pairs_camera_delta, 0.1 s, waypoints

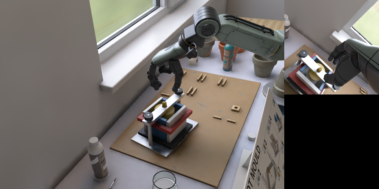R 82 -30 978, 7 83 55, -89 -19 41, 44, tips 19 24 148, 31 87 150, 8 88 149, -14 48 80. Camera 1478, -7 -83 -55

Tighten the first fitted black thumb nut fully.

position x=+37 y=-9 z=+47 rotation rx=-1.3 ry=-14.9 rz=-9.8 grip=-1 thumb thumb_x=+0 thumb_y=+0 thumb_z=+0 index index_x=+0 index_y=+0 index_z=+0 middle middle_x=+0 middle_y=+0 middle_z=+0 ring ring_x=+0 ring_y=+0 ring_z=-1
